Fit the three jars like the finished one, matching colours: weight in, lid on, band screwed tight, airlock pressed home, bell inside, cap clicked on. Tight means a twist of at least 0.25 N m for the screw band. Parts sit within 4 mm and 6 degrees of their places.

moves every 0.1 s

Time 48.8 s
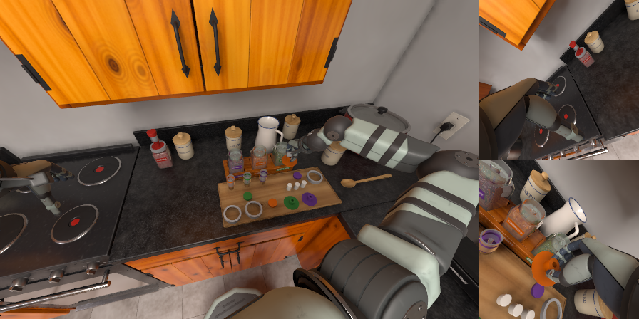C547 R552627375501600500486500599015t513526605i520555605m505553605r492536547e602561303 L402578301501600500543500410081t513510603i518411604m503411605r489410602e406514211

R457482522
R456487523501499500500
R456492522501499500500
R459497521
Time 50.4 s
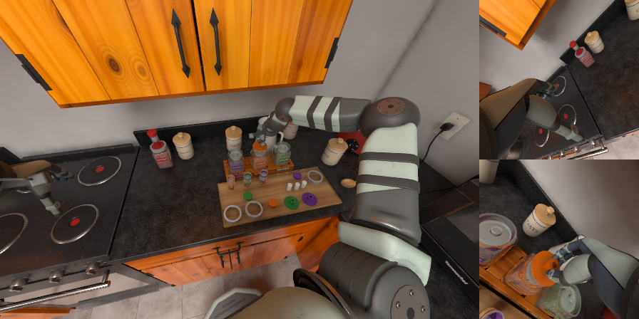C547 R524622391500600500485500599015t513526605i520555605m505553605r492536547e573546320 L402578301501600500543500410081t513510603i518411604m503411605r489410602e406514211

hold
R501505499
R501510499t500508498i500495499m500497499
R501511499t500503500i500498500m500499500
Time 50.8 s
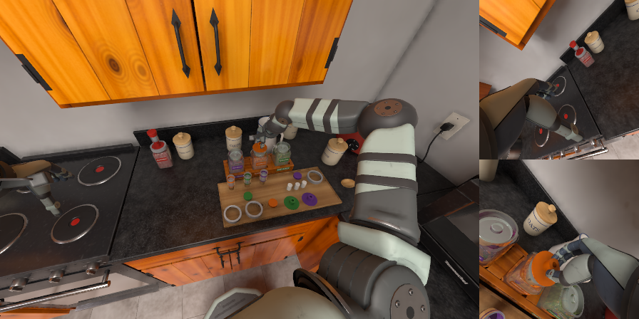C547 R524624391500600500485500599016t513526605i520555605m505553605r492536547e573547320 L402578301501600501543500410081t513510603i518411604m503411605r489410602e406514211

R501509499t500499500i500501500m500501500
R501506498
Rt500499500i500501500m500501500
Ri500501500m500501500
Rt500497500i500503500m500503500
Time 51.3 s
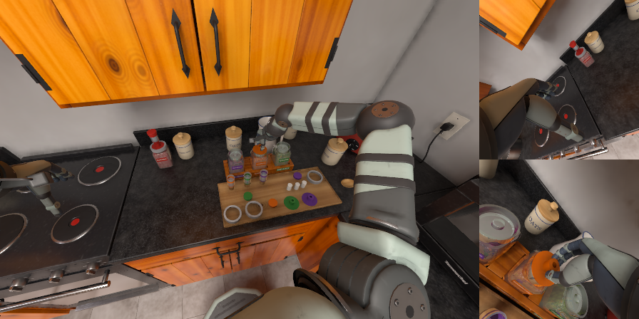C547 R525627391500600500485500599019t513524605i520557605m505554606r492536547e573549321 L402578301501600500543500410081t513510603i518411604m503411605r489410602e406514211

Rt500495500i500505500m500505500r500499502
Ri500504500m500505500r500498505
Ri500501500r500498506
Ri500499500r500499505
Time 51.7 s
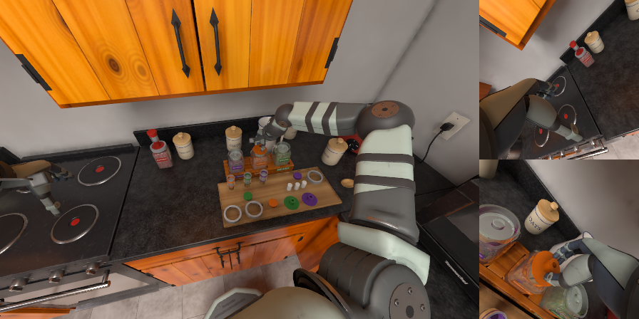C547 R525627391500600500485500599028t512519605i520561605m505559606r492534551e573549321 L402578301501600500543500410081t513510603i518411604m503411605r489410602e406514211

Rr500500504
R500497499
R500490499t500497500i500503500m500503500r500500502
R501482497t500499500i500501500m500501500e503496497
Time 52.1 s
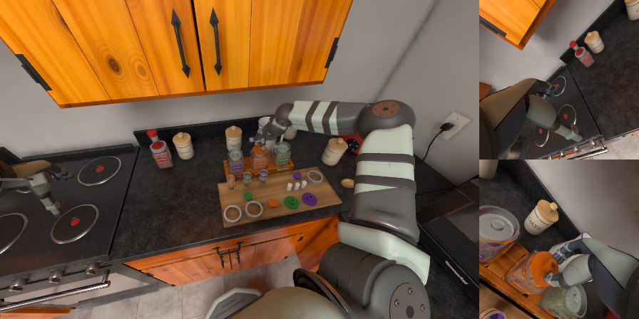C547 R525625391500600500485500599029t512518605i520560605m505560606r492534555e573548320 L402578301501600500543500410081t513510603i518411604m503411605r489410602e406514211

R507476487t500496500i500503500m500504500
R515477475i500502500
R522495466500501500500
R525516462
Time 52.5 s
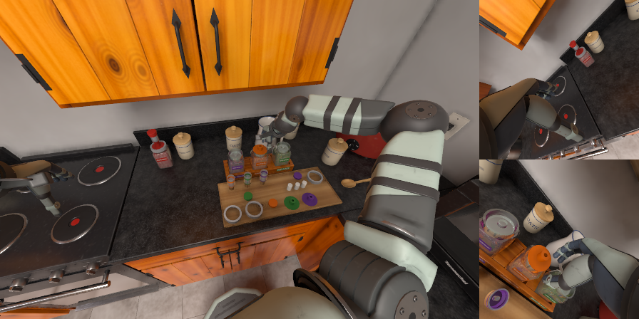C547 R530619382500600500485499599036t512515605i520563605m505564606r492534555e583546314 L402578301501600501543500410081t513510603i518411604m503411605r489410602e406514211

R526527461
R526529461
R525528461500501500500
R525528460
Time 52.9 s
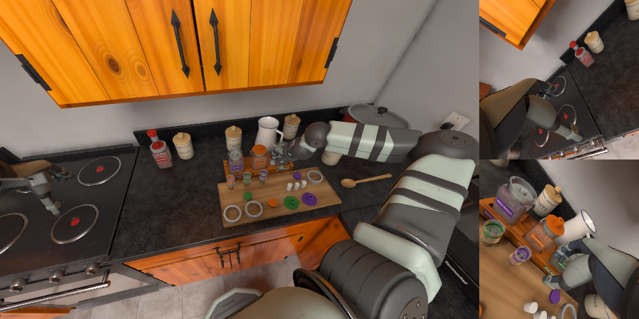C547 R541631364500600500486500599037t512515605i520564605m505564606r492534555e599558305 L402578301501600500543500410081t513510603i518411604m503411605r489410602e406514211

R526528460500501499500
R525528460
R524527461e523574452
R523527463500501500500e512567446
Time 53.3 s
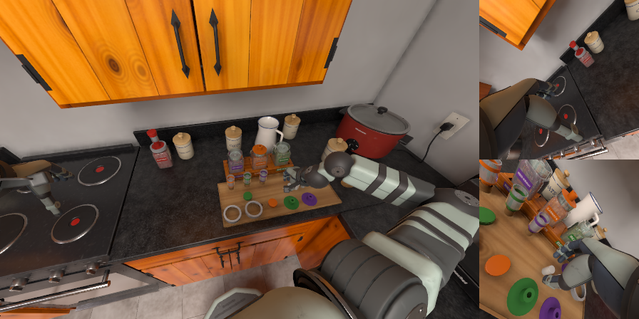C547 R552644347500600501486499599037t512515605i520564605m505564606r492534555e611587288 L402578301501600500543500410081t513510603i518411604m503411605r489410602e405514211

R517524473e505545456
R508517486e500524474
R503509494
hold
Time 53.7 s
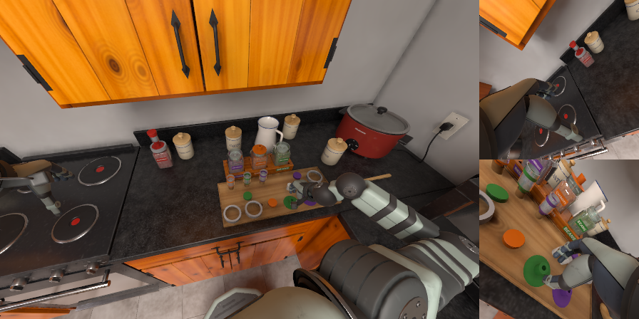C547 R557651340500600501487499599037t512515605i520564605m505564606r492534555e612600274 L402578302501600501543500410081t513510603i518411604m503411605r489410602e405514212

hold
R500500499
hold
hold
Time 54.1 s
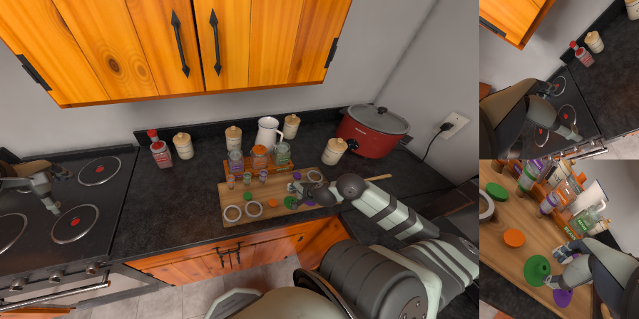C547 R557652340500600500487500599037t512515605i520564605m505564606r492534555e612601273 L402578302501600500543500410081t513510603i518411604m503411605r489410602e405514211

R498507499t500504500i500498500m500498500
R497515500t500507500i500494500m500494500
R498515500t500507500
R499512499t500506500i500494500m500494500
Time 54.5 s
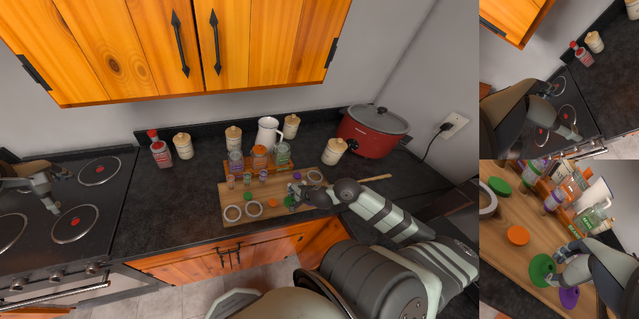C547 R556657340500600500487500599027t512520605i520559606m505560606r492534555e612603272 L402578302501600500543500410081t513510603i518411604m503411605r489410602e406514211

R500508499t500506500i500494500m500494500
R500504499t500505500i500494500m500494500
Rt500506500i500494500m500494500
Rt500504499i500498499m500499499
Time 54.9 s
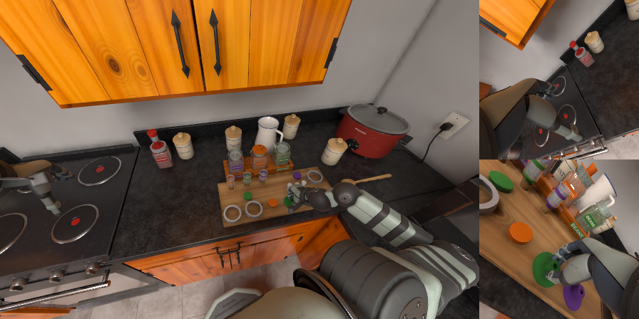C547 R556659340500600500488500599018t512523605i520554606m505554606r492534555e611605271 L402578302501600501543500410081t513510603i518411604m503411605r489410602e405514212

Rt501509497i499497499m500498498r500500499
Rt502513495i499496498m500496497r500500497
R500499499t502513496i499494498m500494498
R500492499
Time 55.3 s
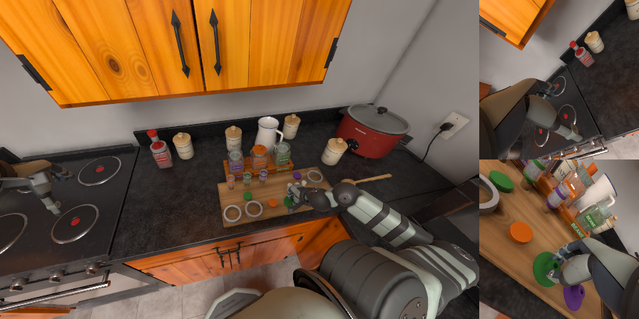C547 R556659340500600500488500599016t513525604i520554605m505555605r492534553e611605271 L402578302501600500543500410081t513510603i518411604m503411605r489410602e405514212

R500482500r500500498e502489511
R500469507r500500498e502479523
R501460516e502467532
R502459525500501500500t501512497r500500498e500455535
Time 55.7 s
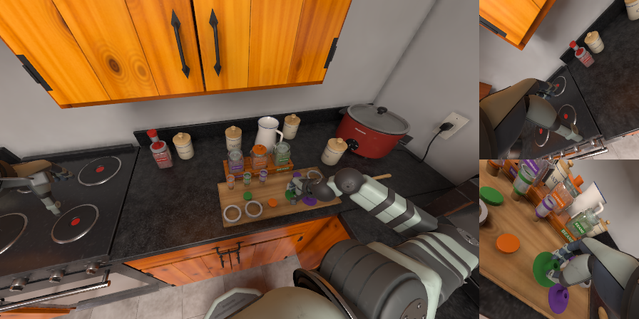C547 R556647344500600501487499599016t513525604i520554605m505555605r492534551e612596279 L402578302501600501543500410081t513510603i518411604m503411605r489410602e405514212

R501461532e496456534
R500462535500501500500
R501464536500502500500r500501498
R499468540
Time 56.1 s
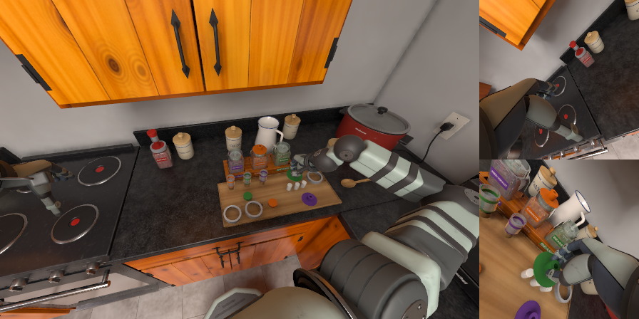C547 R557631360500600500490500599016t513526605i520553605m505555606r492534549e610578293 L402578302501600500543500410081t513510603i518411604m503411605r489410602e406514211

R497474542500501500500
R494480545
R492487547t500511497r500501499
R491493547
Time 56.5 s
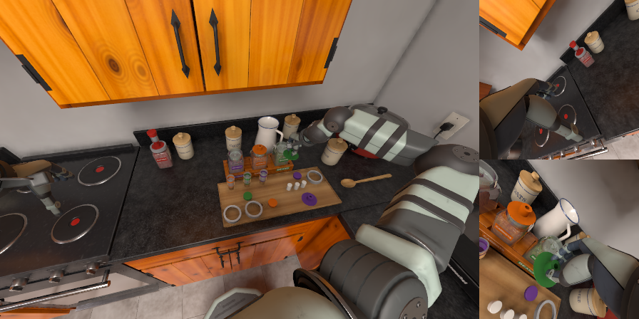C547 R555622380500600500491500600016t513526605i520553605m505555606r492535548e600560305 L402578301501600501543500410081t513510603i518411604m503411605r489410602e406514211

R490496544
R492498533
R495499520
R498499508
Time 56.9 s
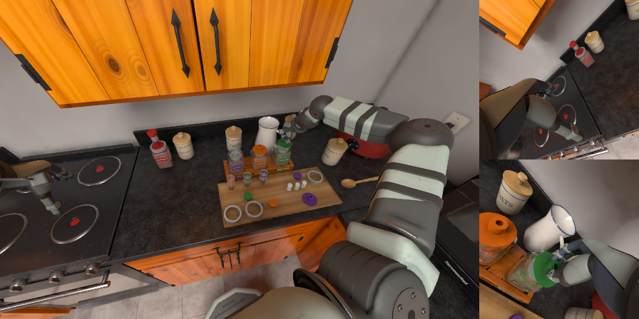C547 R552622395500600500491500600016t513526605i520553605m505555606r492536547e589554313 L402578301501600500543500410081t513510603i518411604m503411605r489410602e406514210

R500498501
hold
hold
R499505498
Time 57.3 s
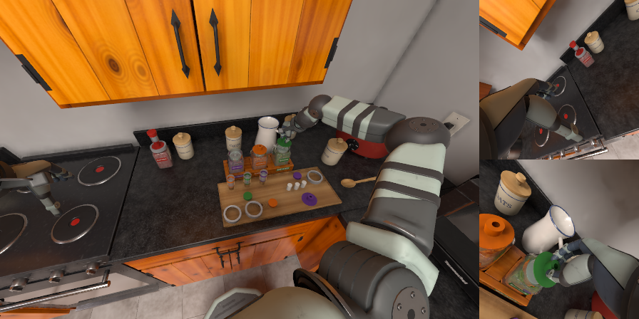C547 R552622397500600500491500600016t513526605i520553605m505555606r492536547e588554314 L402578301501600501543500410081t513510603i518411604m503411605r489410602e406514211

R498511498t500508498i499496499m500495498
R499512498t500503499i500499499m500498499
R499509498t500499500i500501500m500501500
R500505498
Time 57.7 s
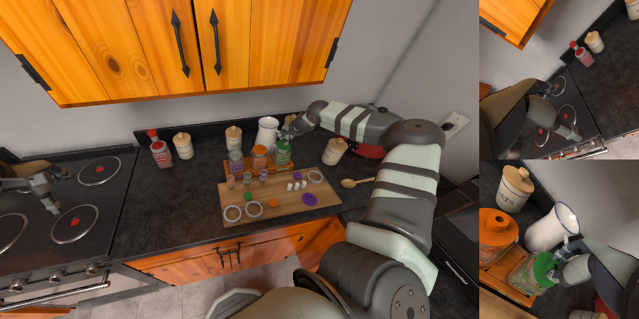C547 R552627396500600500491500600018t513524605i521554605m505555606r492536547e588555315 L402578301501600500543500410081t513510603i518411604m503411605r489410602e406514211

R500501498i500501500m500501500
Rt500499500i500501500m500501500
Rt500497500i500503500m500503500
Rt500494500i500505500m500505500r500499502
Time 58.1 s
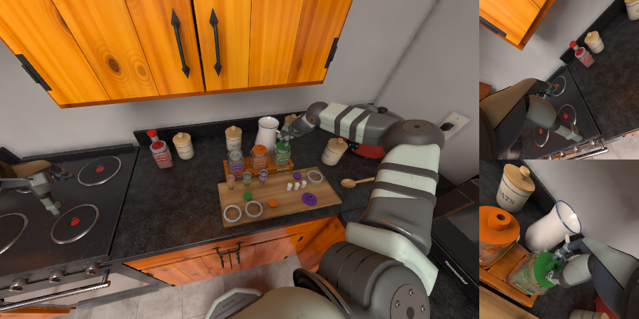C547 R552627396500600500491500600022t513522605i521556605m505558606r492536547e588556315 L402578301501600500543500410081t513510603i518411604m503411605r489410602e406514211

Rt500495500m500503500r500499504
Rt500497500r500498506
R499498498r500499505
Rr500499504
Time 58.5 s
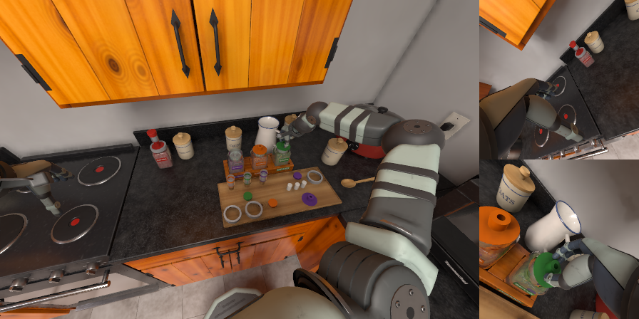C547 R551627396500600500491500600029t513518605i521560605m505560606r492534553e588556315 L402578301501600500543500410081t513510603i518411604m503411605r489410602e406514211

Rr500500503
Rt500501500
hold
R500495499t500497500i499503501m500503500
R500488499
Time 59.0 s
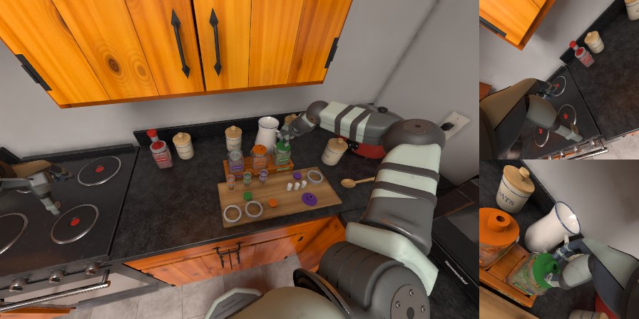C547 R552626396500600500491500600031t513518605i520561606m505562606r492534555e588555315 L402578301501600500543500410081t513510603i518411604m503411605r489410602e406514211

R502479494i499503500
R505471486
R511477476t500498500i500501500m500501500
R517497466
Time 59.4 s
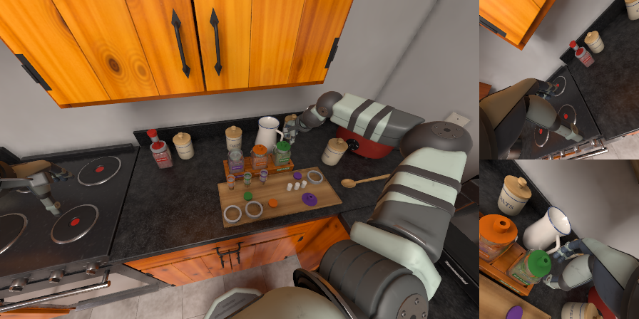C547 R555617389500600501491499600036t512515605i520564606m505564606r492534555e593553310 L402578301501600500543500410081t513510603i518411604m503411605r489410602e406514211

R520514461
R520521460
R520523461
R519522462
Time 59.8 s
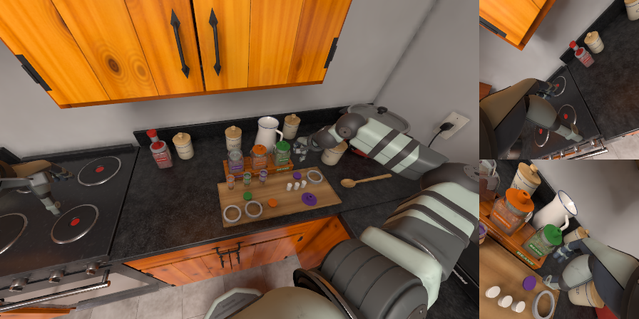C547 R563626372500600500491500600037t512514605i520564606m505564606r492534555e607569297 L402578301501600500543500410081t513510603i518411604m503411605r489410602e405514211

R518522460e517555468
R518522460e513547464
R519523460e511533460
R519523460e510523455
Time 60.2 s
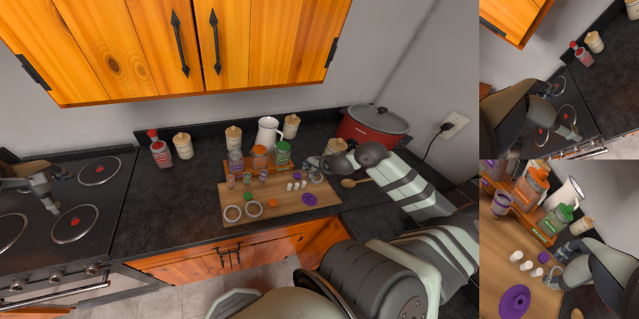C547 R571637355500600500490500600037t512514605i520564606m505564606r492534555e613590281 L402578301501600500543500410081t513510603i518411604m503411605r489410602e405514211

R518525465e507517456
R514530472
R508530481
R503523491
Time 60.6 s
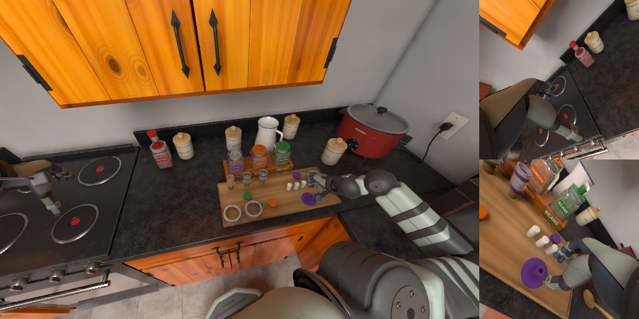C547 R577649344500600500490500600037t512514605i520564606m505564606r492534555e614599264 L402578302501600501543500410081t513510603i518411604m503411605r489410602e405514212

R500514498
hold
hold
hold
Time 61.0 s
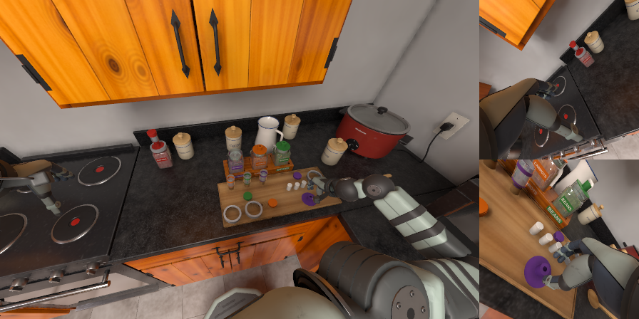C547 R577652344500600500491500600037t512514605i520564606m505564606r492534555e614600262 L402578302501600500543500410081t513510603i518411604m503411605r489410602e405514212

R500507498t500503500i500497500m500497500
R500516499t500506500i500494500m500494500
R499516500i500494500
R499512499t500506500i500493500m500494500
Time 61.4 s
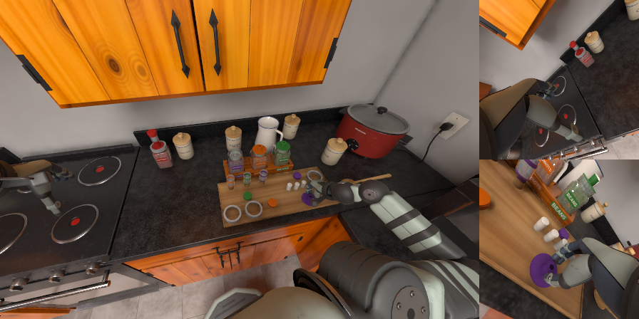C547 R577658344500600500490500600026t512519605i520558606m505559606r492534555e614602261 L402578302501600500543500410081t513510603i518411604m503411605r489410602e405514212

R500508499t500505500i500493500m500494500
R500504499t500505500i500493500m500494500e498506498
Rt500505500i500493500m500494500
R499500498t500500499i500498499m500496499
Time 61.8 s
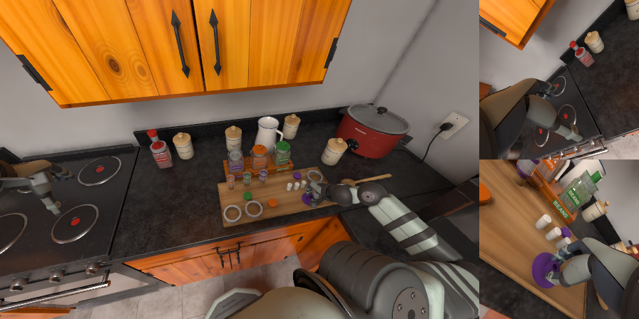C547 R577659344500600500491500600018t512522605i520552606m505553606r492534555e613603260 L402578302501600500543500410081t513510603i518411604m503411605r489410602e405514212

Rt501505498i500496498
Rt501511497i499495498m500496498r500500498
Rt502515496i499494498
Rm500496498r500500497
R500495499m500495498
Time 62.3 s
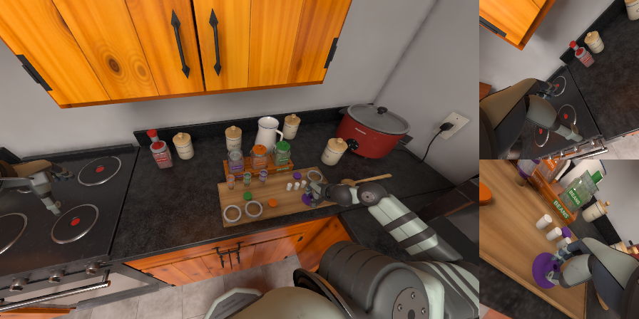C547 R577660344500600500491500600016t513523604i520552605m505553606r492534553e613603260 L402578302501600500543500410081t513510603i518411604m503411605r489410602e405514212

R500488499t501512497r500500498
R494478501m499494497r500500498
R485469505
R475467511r500500498
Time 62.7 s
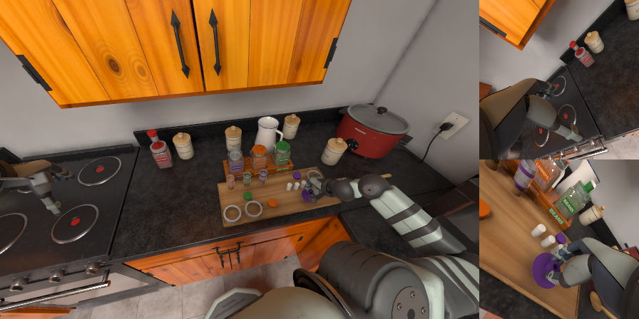C547 R574651346500600500490500600016t513523604i520552605m505553605r492534551e614599266 L402578302501600501543500410081t513510603i518411604m503411605r489410602e405514212

R466472516
R460476519r500500498
R459478519
R459478518
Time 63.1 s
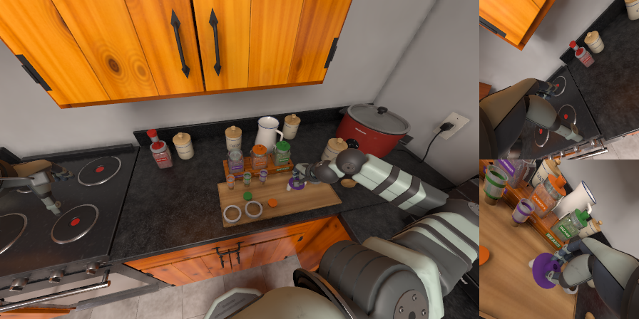C547 R558640354500600500490500600016t513523604i520552605m505552605r492534549e612582288 L402578302500600500543500410081t513510603i518411604m503411605r489410602e405514211

R458478518r500501499
R458478518
R459478518
R459478518
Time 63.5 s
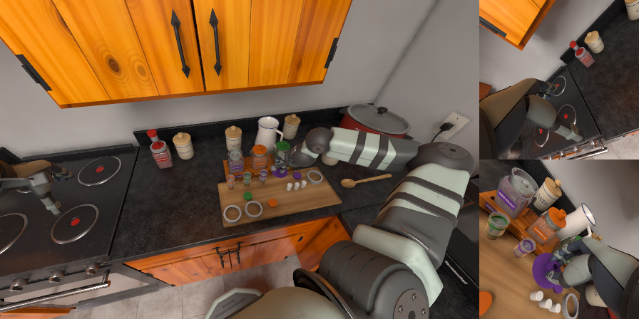C547 R540631363500600500491500600016t513523604i520552605m505552605r492535548e598561308 L402578301501600500543500410081t513510603i518411604m503411605r489410602e406514211

R459478518r500501499
R459479518
R458481519
R458485519
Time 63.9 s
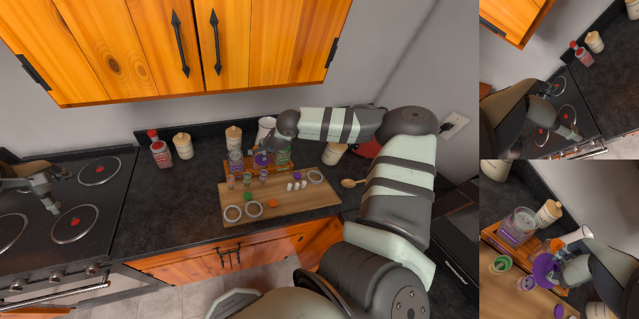C547 R522622372500600500491500600016t513523604i520552605m505552605r492536547e579548318 L402578301501600500543500410081t513510603i518411604m503411605r489410602e406514211

R457489520
R456495520
R458502519e454504514
R465504516
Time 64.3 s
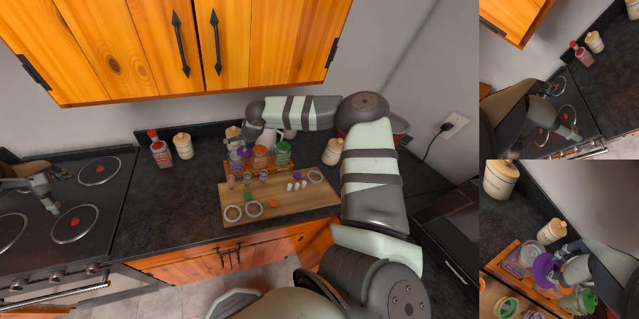C547 R502620381500600500491500600016t513523604i520552605m505552605r492536547e558546324 L402578301501600501543500410081t513510603i518411604m503411605r489410602e406514211

R477504511
R488502505
hold
R501499499
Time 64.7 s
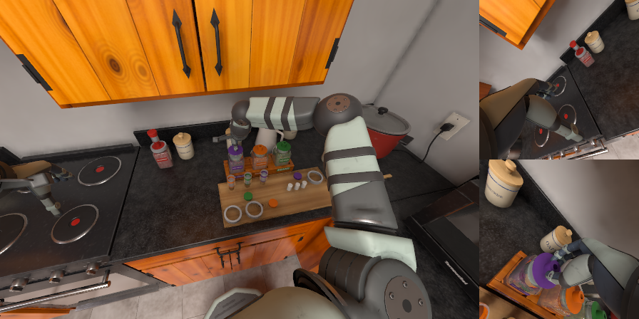C547 R496622385500600500491500600016t513523604i520552605m505552605r492536547e551547326 L402578301501600501543500410081t513510603i518411604m503411605r489410602e406514211

hold
hold
hold
hold
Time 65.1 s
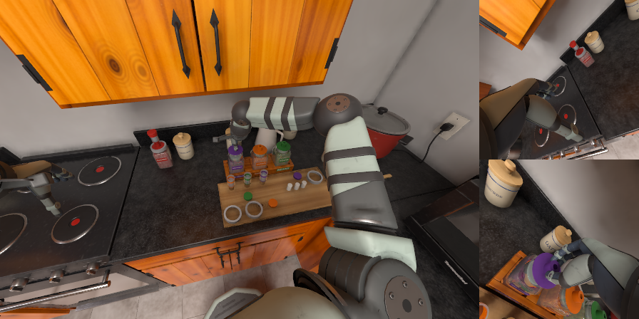C547 R496622385500600500491500600016t513523604i520552605m505552605r492536547e551547326 L402578301501600500543500410081t513510603i518411604m503411605r489410602e406514211

R502500499
hold
hold
hold
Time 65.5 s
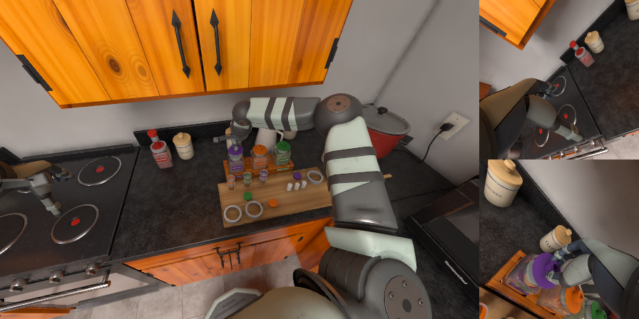C547 R496622385500600501491500600016t513523604i520552605m505552605r492536547e551547326 L402578301501600500543500410081t513510603i518411604m503411605r489410602e406514211

Ri499493498m501495498
R500500499
R500505500
R499510500t500509498i499495499m500496499
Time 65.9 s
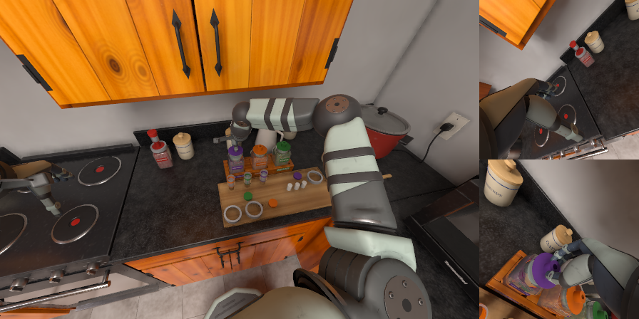C547 R496624385500600500491500600016t512523604i521551605m506553605r492536547e551548326 L402578301501600501543500410081t513510603i518411604m503411605r489410602e406514211

R499512500t500503500i499498500m499499500
R500510499t500499500i500501500m499500500
R501505499m500501500
Ri500501499
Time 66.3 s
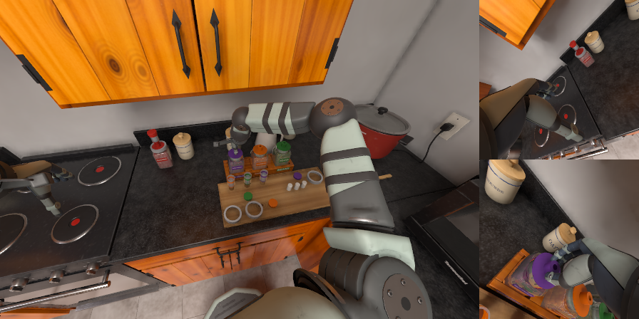C547 R495627385500600501491500600019t512521605i521553606m505554606r492536547e550550327 L402578301501600500543500410081t513510603i518411604m503411605r489410602e406514211

Rt501500500i500501500m500501500
Rt501497500i500504500m500503500
Rt500495500i500505500m500504500
Rt500496500m500504500r500500501
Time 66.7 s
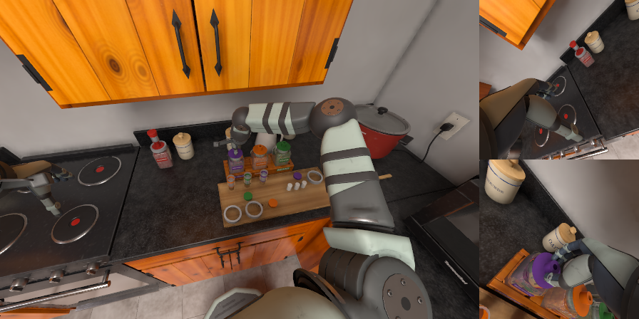C547 R495627385500600501491500600026t512518605i520557605m506557606r492536547e550550327 L402578301501600501543500410081t513510603i518411604m503411605r489410602e406514211

Rt500499500i500504500r500499504
Rt500501500m500502500r500498505
Rt500502500r500498505
Rr500499504
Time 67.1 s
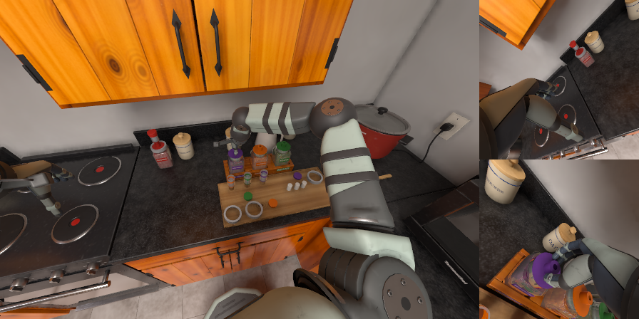C547 R495628385500600500491500600029t512518605i521559606m506559606r492534552e550550327 L402578301501600500543500410081t513510603i518411604m503411605r489410602e406514211

R500494499t500497500i499504500m500504500r500500503
R500487498t500501500i499500500m500500499
R501479490500499500500t500497500i500503500m500503500
R501474479500497500500t500494500i500505500m500505500r500500501
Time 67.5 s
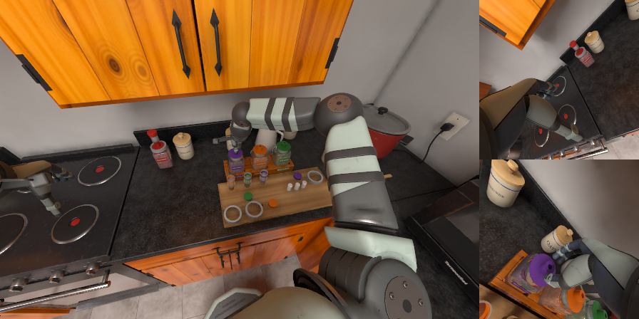C547 R495621383500600500489500599031t512517605i520562606m506562605r492534555e551547326 L402578301501600500543500410081t513510603i518411604m503411605r489410602e406514210

R500483468500493500500t500490500i500509500m500509500
R500498460500487500500t500489500i500511500m500511500
R500507457500483500500t500488500i500511500m500512500e524504497
R500510457500483500500t500488500i500512500m500512500
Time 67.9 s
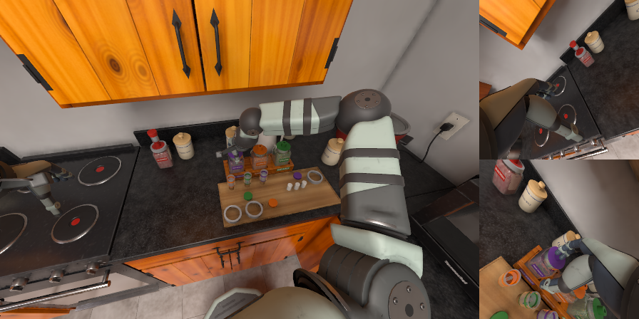C547 R495620366500600501469499595057t512505605i520574606m506575606r492534555e560544323 L402578301501600501543500410081t513510603i518411604m503411605r489410602e406514211

R500510458500483500500t500488500i500511500m500512500
R500510458500483500500t500488499i500510499m500511499
R500510457499483500500t500491499i500509499m500510500
R499509456499483500500
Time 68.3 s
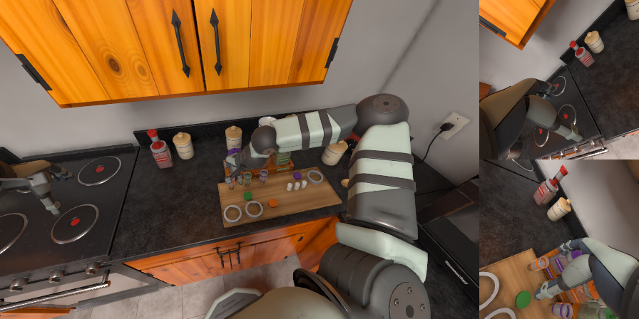C547 R494625347500600500446500584081t512491604i520587605m506588605r492534555e568545322 L402578301501600500543500410081t513510603i518411604m503411605r489410602e406514211

R499512458500483500500
R500517460500483500500e509514502
R500525465500487500500e501517506
R499534470e490520511
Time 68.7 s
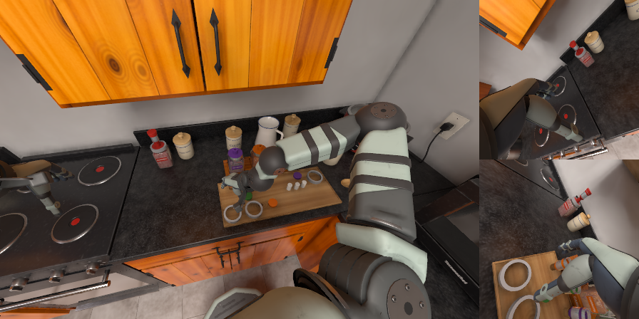C547 R494634331500600501429499570081t512490603i520589604m506590606r492534555e571550323 L402578301501600501543500410081t513510603i518411604m503411605r489410602e406514211

R499541479
R499544489
R500536496
R501525498
